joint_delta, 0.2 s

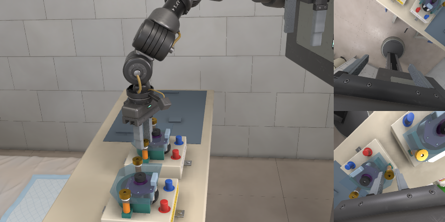R joints 103 -13 -134 61 -52 32 -150, 603 2 108, 0 0 -100, 64 77 0, 31. L joints 144 27 -83 144 -59 51 -135, 255 142 403, 0 0 -100, 0 -100 0, 110. Torso joints 828. Base. Camera 684 932 623, -14 -90 -42, -98 18 -4

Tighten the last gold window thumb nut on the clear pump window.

R502499495502507504480500 L500499500499500500500500 B500500500
